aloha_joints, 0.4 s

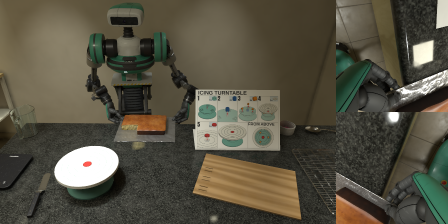R joints -14 14 -14 130 27 -73 133, 384 -48 6, 48 85 -24, 10 -32 -94, 0, tips 16 43 123, 21 58 125, 4 54 125, -13 51 122, -27 52 110. L joints -14 23 19 116 61 -80 106, 410 264 4, 46 -86 -23, -10 -31 95, 0, tips 18 -41 124, 24 -55 126, 4 -52 125, -13 -49 122, -28 -49 109. Torso joints 323. Base. Camera 1747 133 787, -88 6 -48, 7 100 0
[-0.240, 0.406, 0.339, 2.030, 1.070, -1.400, 1.852, 0.00, 0.018, -0.041, 0.124, 0.024, -0.055, 0.126, 0.004, -0.052, 0.125, -0.013, -0.049, 0.122, -0.028, -0.049, 0.109, -0.245, 0.240, -0.252, 2.273, 0.466, -1.276, 2.315, 0.00, 0.016, 0.043, 0.123, 0.021, 0.058, 0.125, 0.004, 0.054, 0.125, -0.013, 0.051, 0.122, -0.027, 0.052, 0.110, 0.323, 0.000, 0.000, 0.000]

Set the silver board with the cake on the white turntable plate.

[-0.257, 0.404, 0.351, 2.045, 1.074, -1.401, 1.850, 0.00, 0.017, -0.071, 0.108, 0.020, -0.034, 0.116, 0.005, -0.043, 0.120, -0.011, -0.043, 0.119, -0.028, -0.050, 0.109, -0.262, 0.243, -0.250, 2.289, 0.463, -1.275, 2.317, 0.00, 0.018, 0.066, 0.112, 0.020, 0.044, 0.119, 0.005, 0.044, 0.121, -0.012, 0.046, 0.120, -0.027, 0.053, 0.110, 0.323, 0.000, 0.000, 0.000]
